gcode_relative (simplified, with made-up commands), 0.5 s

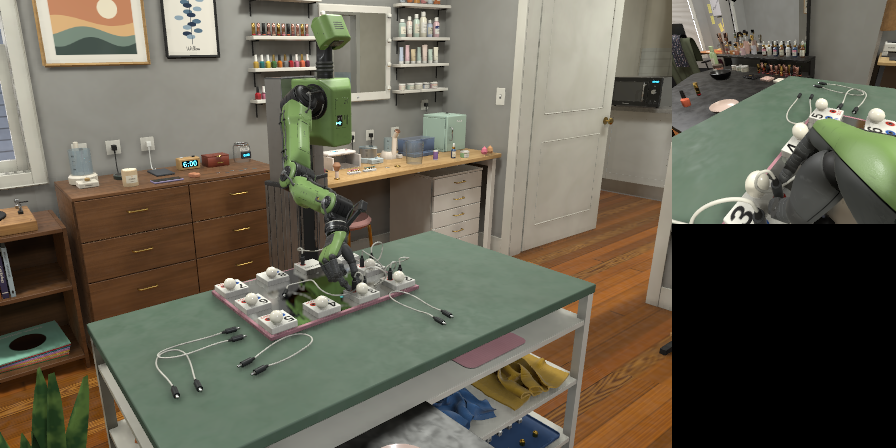R 628 -596 889, 58 1 -82, 1 -100 0, 10, tips 15 29 124, 15 65 125, 6 44 69, -10 40 65. Base. Camera 1378 -1555 1415, -61 74 -29, 77 63 -2

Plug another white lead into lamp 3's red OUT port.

G91 G1 X1.9 Y-0.4 Z3.7 A0.1 B-0.1 C-0.4 S7.3
M100 (thumb) 0.3 2.9 0.0
M100 (index) -0.6 -2.2 -0.2
M100 (middle) 0.2 -0.5 4.3
